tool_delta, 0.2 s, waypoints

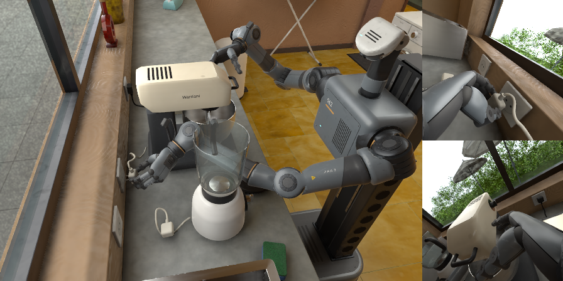R 50 541 982, -2 39 -92, -100 8 5, 96, tips 17 -13 122, 29 106 124, 6 107 125, -18 107 121. L -234 725 633, -85 52 2, 2 -2 100, 29, tips 16 -25 123, 26 -71 125, 6 -71 124, -14 -43 56. Camera 829, 1 67 74, 100 -1 0

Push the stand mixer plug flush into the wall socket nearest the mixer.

R500499500 L502505500499510499485t510450472i498529489m500528487r500500500
